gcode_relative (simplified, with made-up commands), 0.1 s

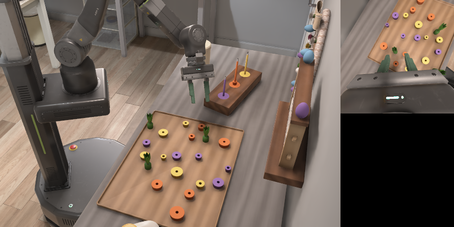R 503 -330 163, 1 -57 -82, -100 -1 0, 41. Base. Camera 229 -1293 934, 13 76 -64, 98 -18 -1

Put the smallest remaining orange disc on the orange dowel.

G91 G1 X-9.9 Y-10.3 Z-15.5 A0.2 B0.0 C-1.9 S41.2
